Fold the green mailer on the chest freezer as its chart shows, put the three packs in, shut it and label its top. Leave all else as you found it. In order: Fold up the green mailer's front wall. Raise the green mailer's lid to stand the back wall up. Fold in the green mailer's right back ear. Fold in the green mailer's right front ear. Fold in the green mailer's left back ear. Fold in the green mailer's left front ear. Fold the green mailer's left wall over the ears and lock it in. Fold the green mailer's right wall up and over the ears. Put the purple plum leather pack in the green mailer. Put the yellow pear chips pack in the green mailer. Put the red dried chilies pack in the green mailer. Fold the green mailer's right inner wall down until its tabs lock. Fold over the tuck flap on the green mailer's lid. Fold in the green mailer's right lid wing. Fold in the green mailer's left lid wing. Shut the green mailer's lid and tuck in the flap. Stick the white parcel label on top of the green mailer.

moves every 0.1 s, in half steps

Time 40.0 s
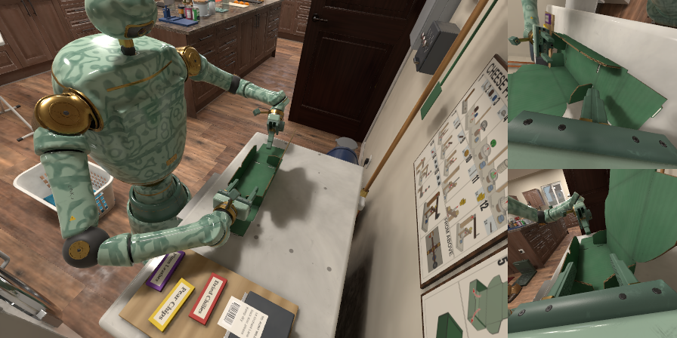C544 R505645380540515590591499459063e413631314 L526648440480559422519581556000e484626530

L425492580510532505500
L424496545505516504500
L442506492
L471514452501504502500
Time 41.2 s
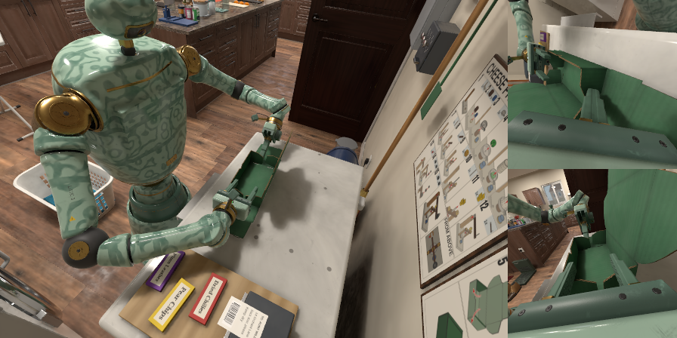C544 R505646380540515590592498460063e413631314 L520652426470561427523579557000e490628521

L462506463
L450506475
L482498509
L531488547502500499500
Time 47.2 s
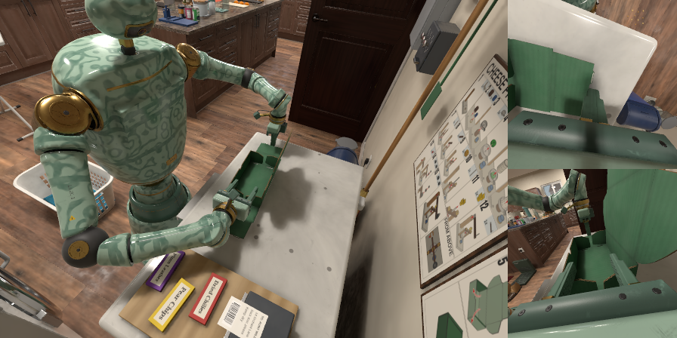C544 R505646380540515590591499460063e413631314 L534658457500600501535499594000e502612520

L496468486
L494468483
L493468478494500502500
L490472473489500505500
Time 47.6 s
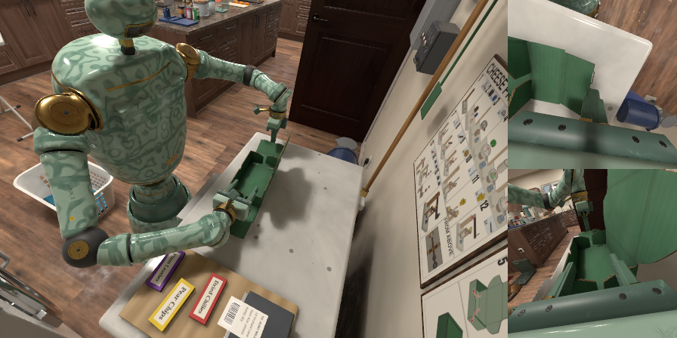C544 R505646380540515590591499460063e413631314 L533652454500600500535500594000e504609519

L486478464478500510500
L487488465468500514500
L500512507459500517500
L519530555457500518500e440518573
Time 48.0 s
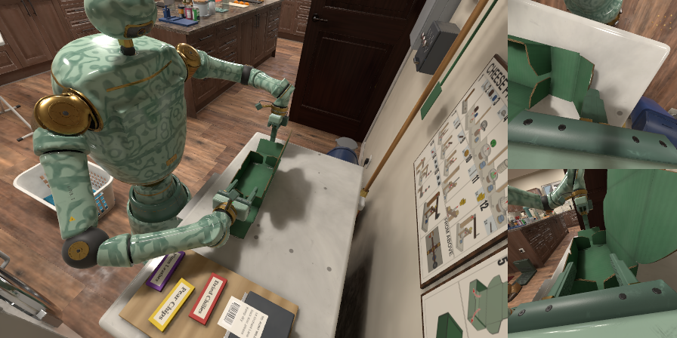C544 R505646380540515591592499460063e413631314 L532650451492598479534522591000e500610523

L519546555458500516500
R501512502499500503500 L508556523463500512500
L497540492472500509500
L492510474477500508500
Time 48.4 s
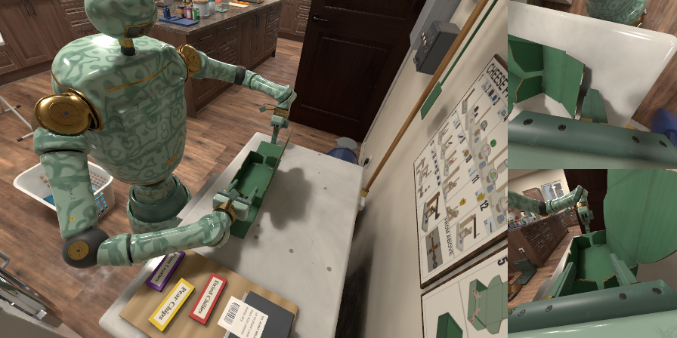C544 R505646380540515590592499460063e413631314 L534659457483586453531550581000e491615531

L490482466472498511500
L488464467462498515500
L487452465459500517500
L484452458460500516500
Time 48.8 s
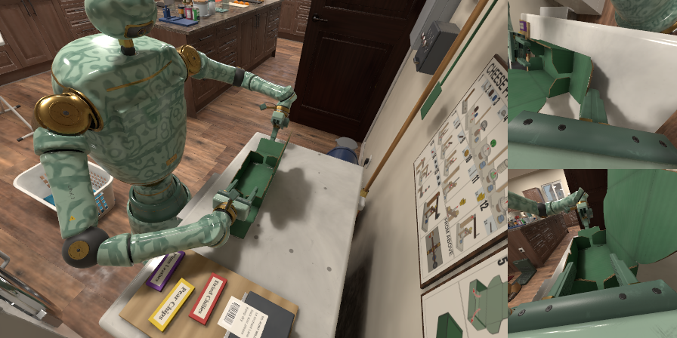C544 R505646380540515590592499460063e413631314 L532652450476571434525570567000e489617532

L481460445467500512500
L478474438477500508540
L482496447487500506540
L485514459495500503540
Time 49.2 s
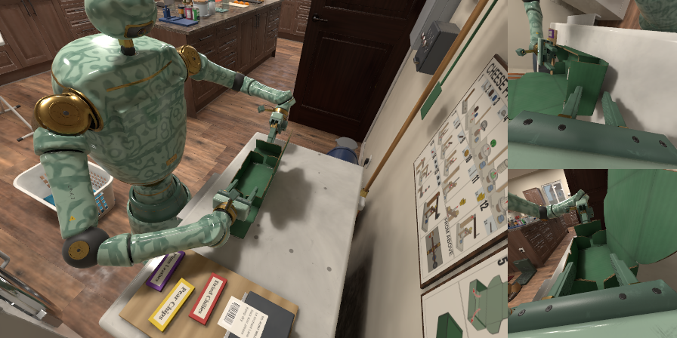C544 R505646380540515591592499460063e413631314 L527647438471556422519583552046e489621529

L485512459500500500524
L481504453500500500510
R500512500 L482496454
L486492464502502499491
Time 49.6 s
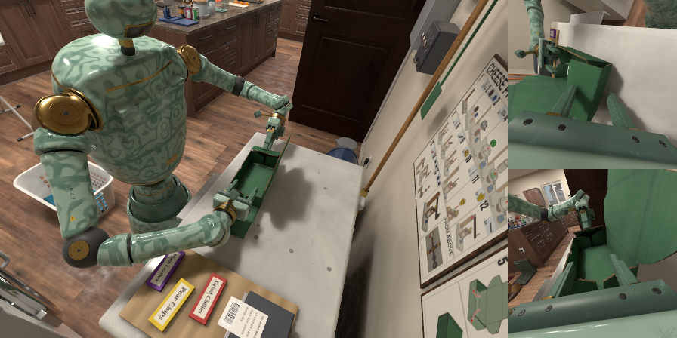C544 R505646380540515591592499460063e413631314 L524647429472556422519583552047e490625525

L490490471
L492492474505500497493
L494494480511500495500
L496496486520500494496
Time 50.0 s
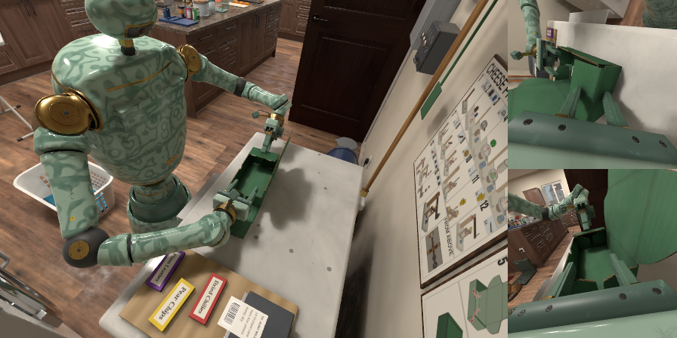C544 R505646380540515591592499460063e413631314 L522646424473561426522579557038e493625522

L497498488531500489500
L499502491541500485500
L500508493547500481500e544474454
L500514493553500479503
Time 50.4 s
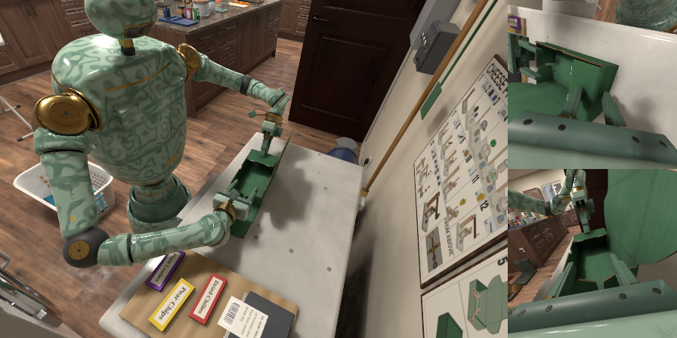C544 R505646380540515591592499460063e413631314 L521647422481584449529555578037e501619515

L500516493555500478500
L501518494553500479500
L503518501550500482500
L504518502543500479493
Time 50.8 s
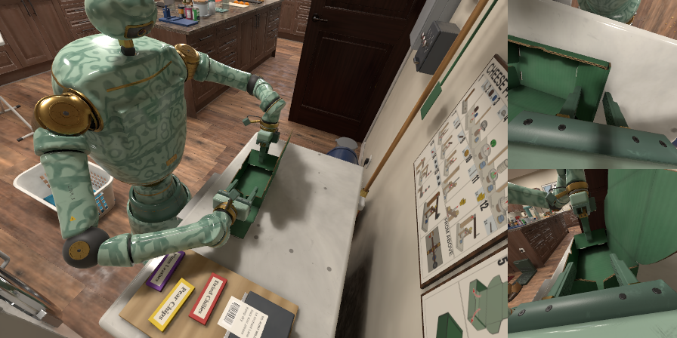C544 R505646380540515591592499460063e413631314 L521650422495599484534517592036e511611501

L514516500527498461500
L524512494505496442497e495516489
L529510490488498434500
L531508489479500435500
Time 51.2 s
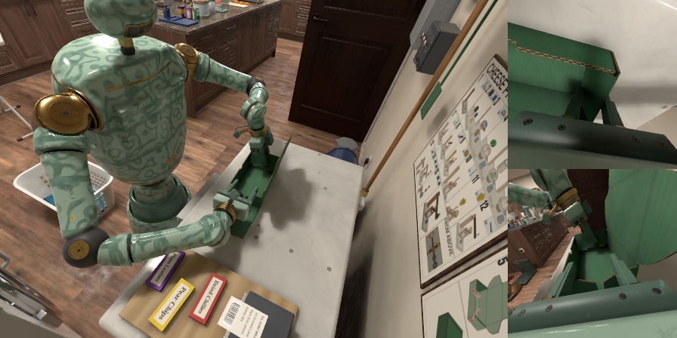C544 R505646380540515591592499460063e413631314 L526653421536593487535499594031e511613497

L531506489475500435500
L528504491474500438491
L520502501484500460500
L511504510493500486486
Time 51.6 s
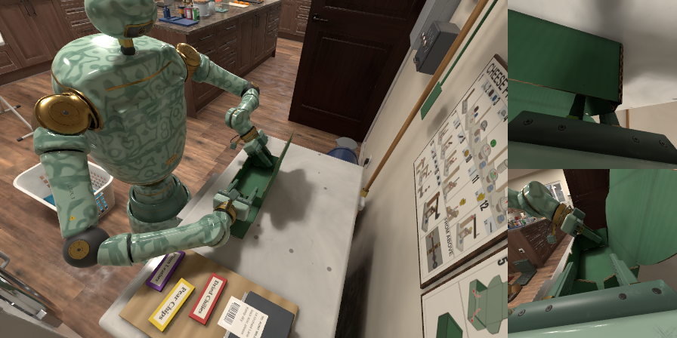C544 R505646380540515590591499460063e413631314 L530653420564573476535500594022e505621503

hold
hold
hold
L505510504502498499497
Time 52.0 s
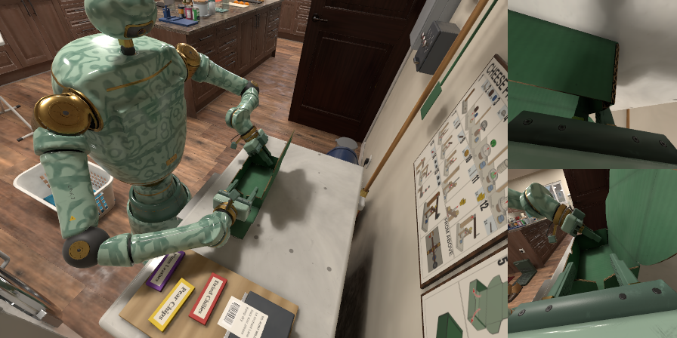C544 R505646380540515590592499460063e413631314 L531653420565572474536501593012e505621505

L505518504502498499497
L505526504
L504530502
L504530502
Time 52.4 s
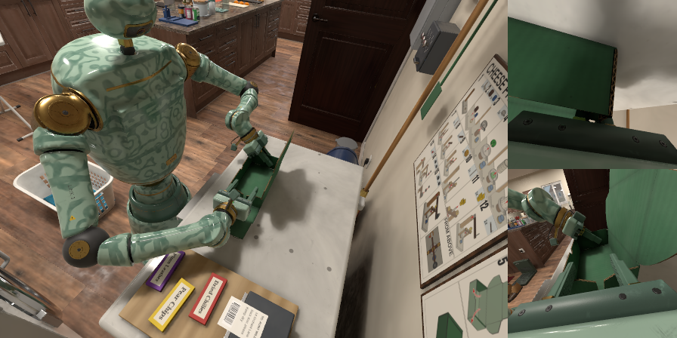C544 R505646380540515590592499460063e414631314 L531655421566571474536501593010e504622506

L504526502
L502526503
hold
L503522501
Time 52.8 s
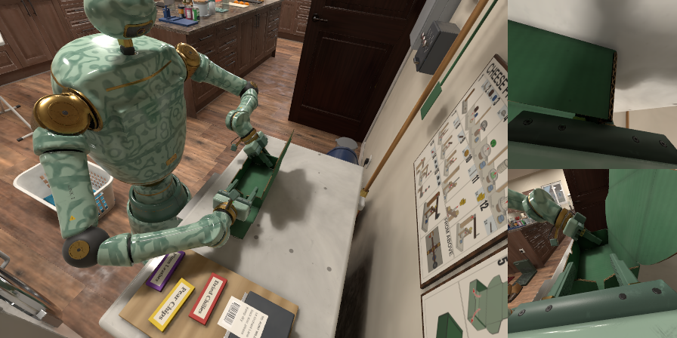C544 R505646380540515590592500460063e414631314 L531656421565572475535501594010e504622506

hold
hold
hold
hold
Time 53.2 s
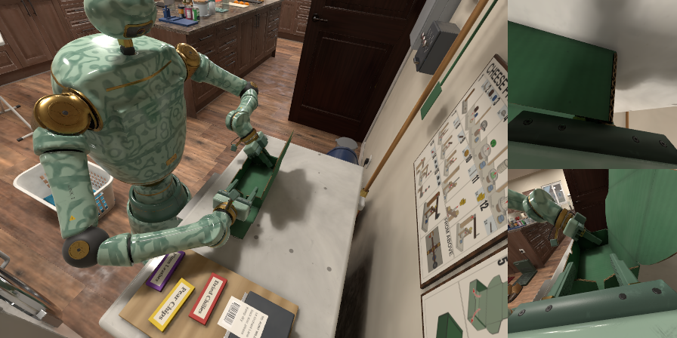C544 R505646380540515590592500460063e413631314 L531656421565572475535501594010e504622505

hold
hold
L503516501502500499504
hold
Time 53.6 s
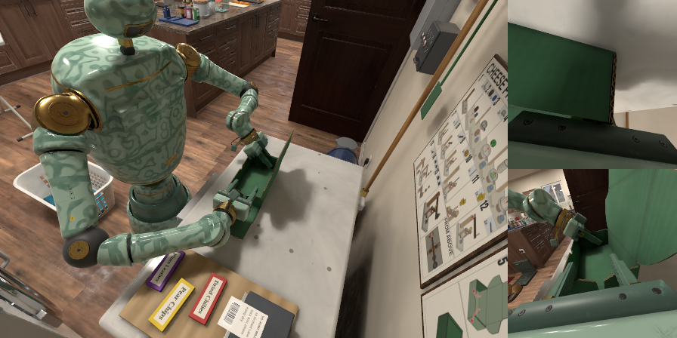C544 R505646380540515590592500460063e413631314 L531657421564573476535500594014e504622505

L504516499499500498500
L504514499
R500504500
R500490500
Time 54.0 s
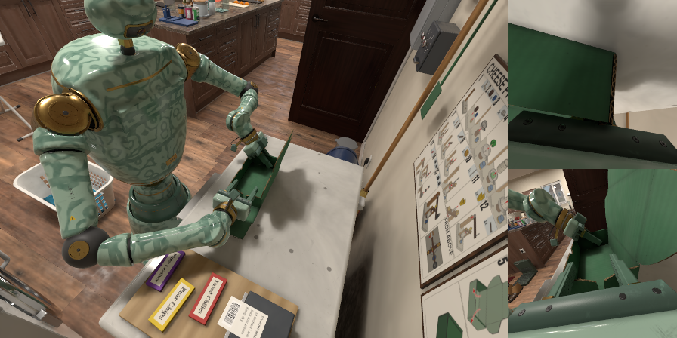C544 R505646380540515590592500460063e413631314 L531657421564573476535500594014e504622505

R491472482497498499500 L506512501
R476460444496496498500e471480474 L506506501
R466468426488490493492e470476472 L504504499
R471488440474478486500e495470477 L504504499
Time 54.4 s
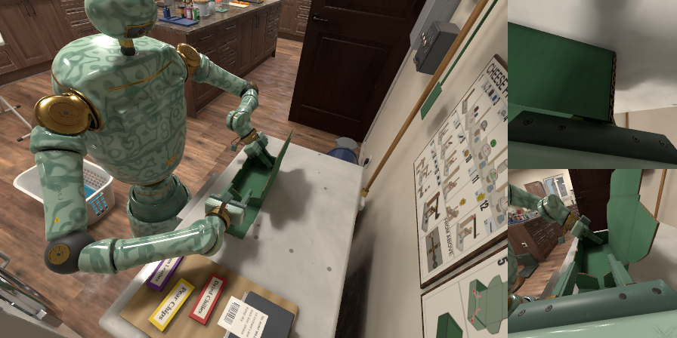C544 R500639369536520591593494465055e409627309 L531656421564573476535500594014e504622505

R478500462461468477491 L504506499498500497486
R483510473456462474500
R484514475454460473491
R485514474452460474500
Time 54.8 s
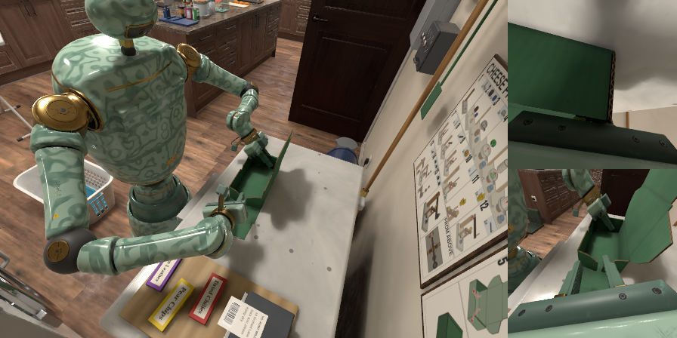C544 R496640364519541589596472493038e414620306 L531656421565572475535500594009e504622505

R485514474451460472492
R487514473453460471500
R486514471454460473491
R488514470452462474500
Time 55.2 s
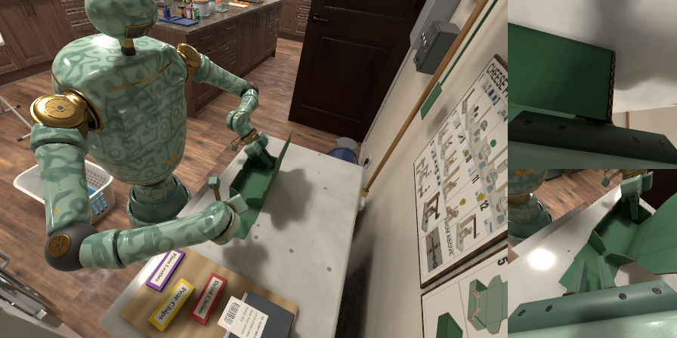C544 R493644357505571570582457538021e419613305 L531656421565572475535500593009e504622505

R489512469452462474492
R491512468454460473500
R491510468454460473494
R491510468452462474500
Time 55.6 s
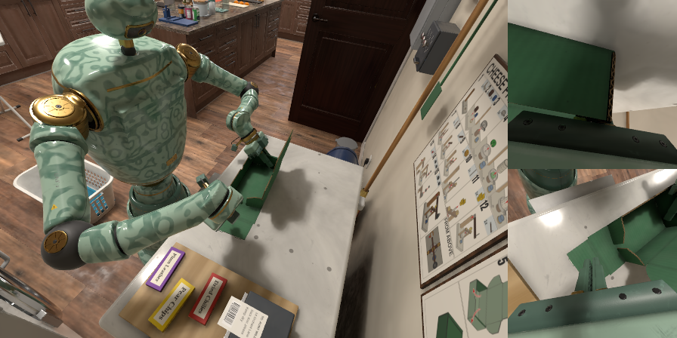C544 R490646350505590543557462573003e420609304 L531656421565572475535500594009e504622505

R494512468453466478495
R493520471456474488500
R494528476457482500500
R493534478457490511500
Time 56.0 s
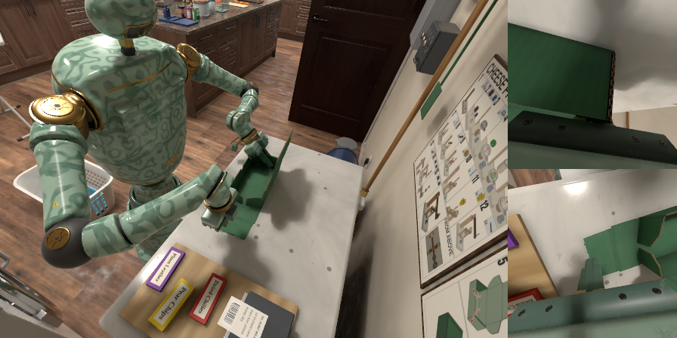C544 R489651343505599512540487591000e422607304 L531656421565572475535500594009e504622505

R495530484465498513500
R497516492483500506500
hold
hold
hold
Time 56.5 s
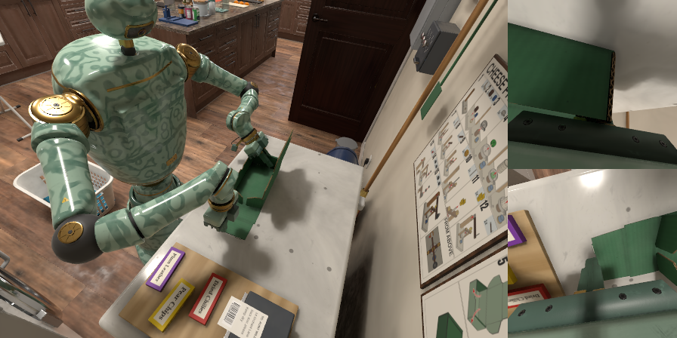C544 R488654342501600500540500592000e426605306 L531656421565572475535500594009e504622505

R510520489500498500500e500520507
R519540478500494500500
R517544479
R510534489500498500500
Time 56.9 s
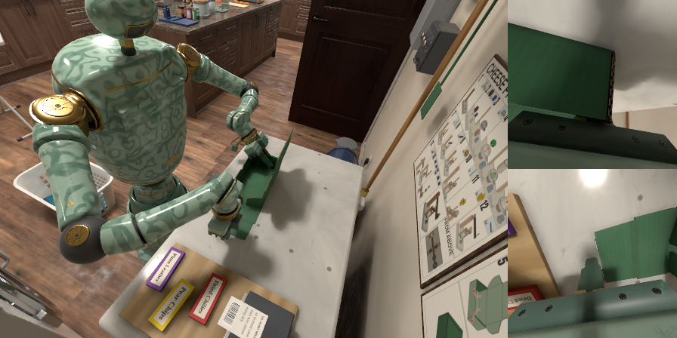C544 R491659339500600500537500593000e426610307 L531656421565572475535500594009e504622505

R507518503
R505508511
R506508517
R509504521
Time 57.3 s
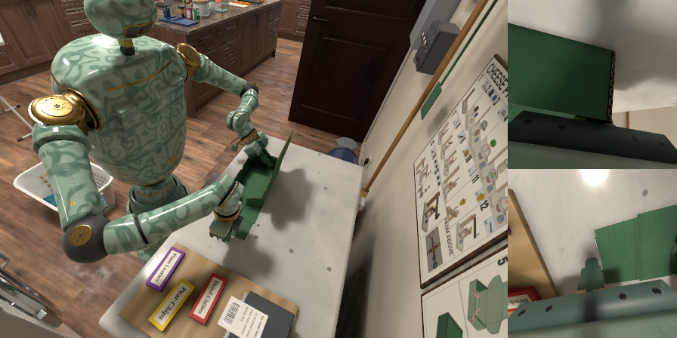C544 R492662339500600499537501593000e427610308 L531656421565572475536500593009e504622505

R507498517
R504490509
R503480508
R502472511
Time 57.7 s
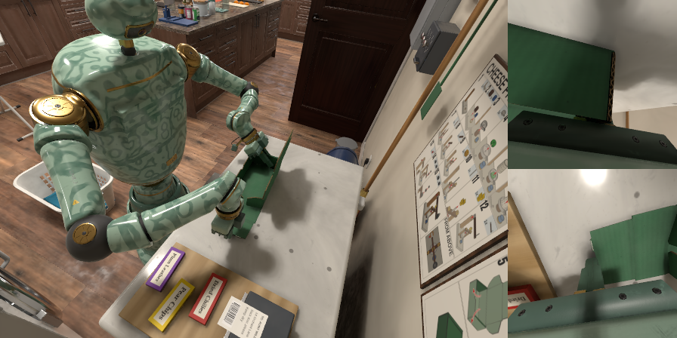C544 R493660340500600499537501593000e429609309 L531656421565572476535500594009e504622505

R504468514
R504466517
R507468522506500498500
R509472528511500495500
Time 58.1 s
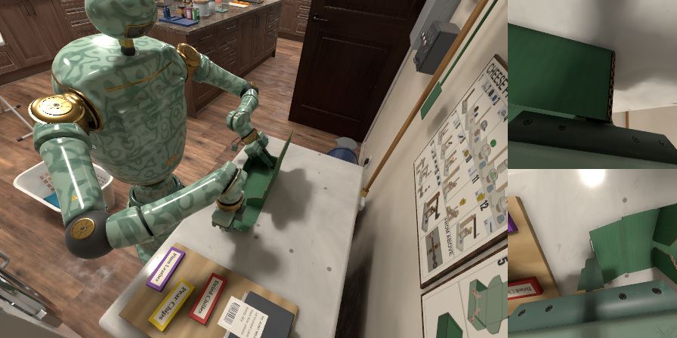C544 R493653342500600500537500593000e430605308 L532656421565572476535500594009e504622505

R511478536521500491500
R512486533533500488500
R495508492541500485500e440546482
R478528445543500482500
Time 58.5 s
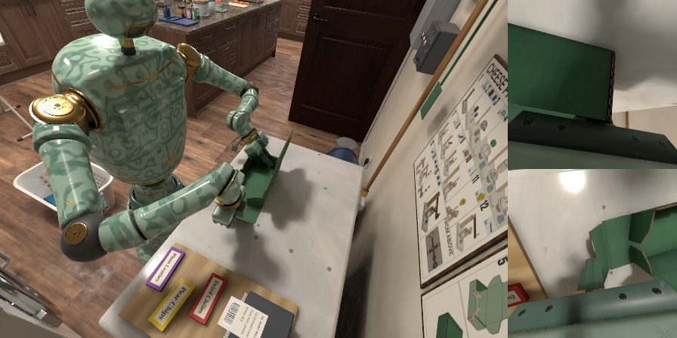C544 R495651346508598521536478591000e425609306 L532656421565572475535500594009e504622505

R478546445541500483500
R492554477536502486500
R504538509528502489500
R510510527522500490500
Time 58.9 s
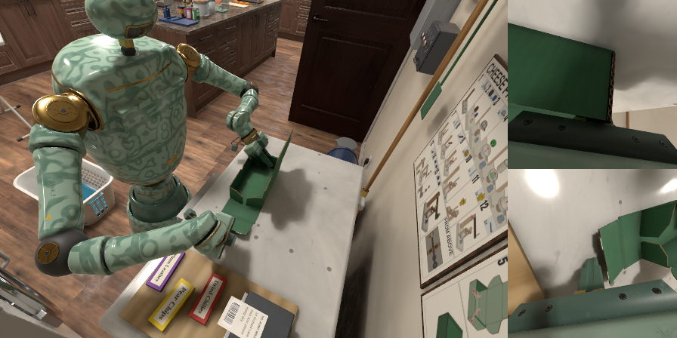C544 R492660340518587546532451581000e411619305 L531656421565572475535500594009e504622505

R512478530528500489500
R512460530536500486500
R513452535540500484500
R516452542540500484500
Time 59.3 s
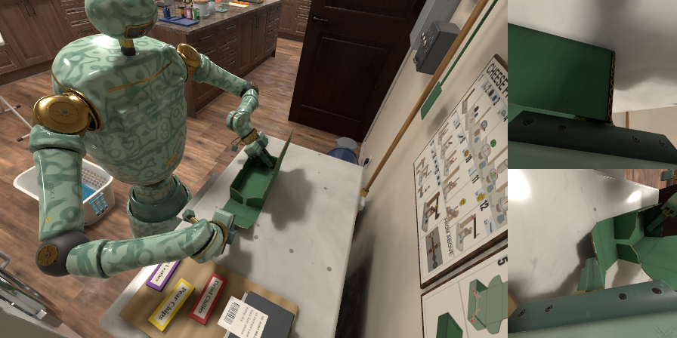C544 R494655345525574563527433569000e409623306 L531656421565572475535500594009e504622505

R521460553532500486500
R523472561525500491540
R521494553514500496540
R516514540504500499540
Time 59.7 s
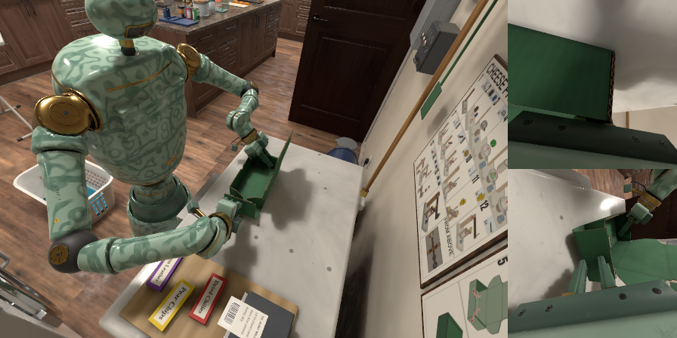C544 R499648358531556577521417552037e411627310 L531656421565572475535500594009e504622505

R516514540500500500524
R519504547500500500510
R518494546
R514490536500500500491
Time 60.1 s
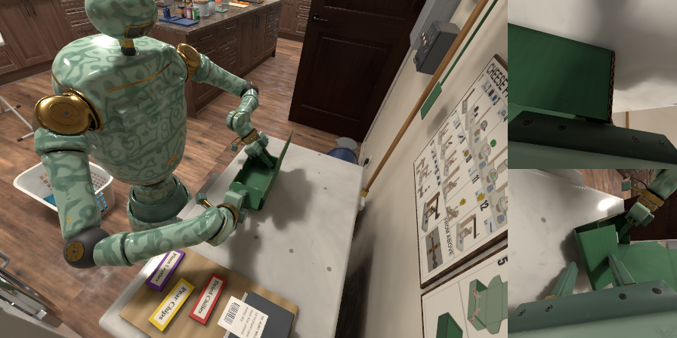C544 R503649366531555577521417551056e416629313 L532656421565572475535500594009e504622505

R510490529498500501500
R509492525494500502493
R509494521488500503500
R506494517481500508496
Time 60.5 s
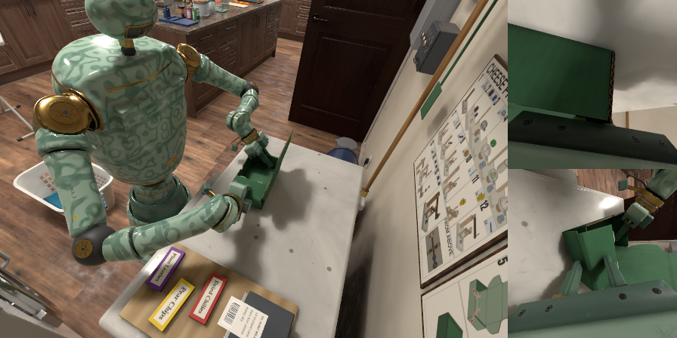C544 R505647372530559575522419555041e420628314 L532656421565572475535500594009e504622505

R503498512470500512500e539470501
R501504509460498516500
R501510509451498520500
R503514508445500522503
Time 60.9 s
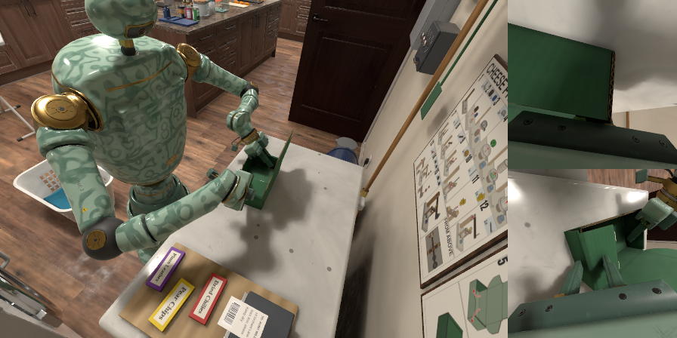C544 R506647374523577559528436572037e430619315 L532656421565572475535500594009e504622505

R503516508445500522500
R501518504448500522500
R499520503451500520500
R502520499454500513494
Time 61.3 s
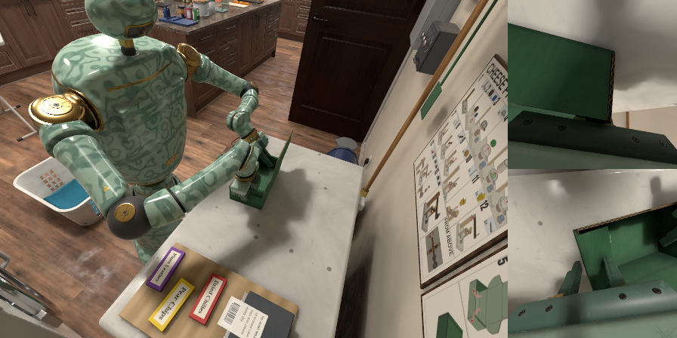C544 R506651375508598520536479591040e445607321 L532656421565572475535500594009e504622505

R511516491455502489500
R520512487456504462497e505504508
R526510485463502443500
R529508486470500436500
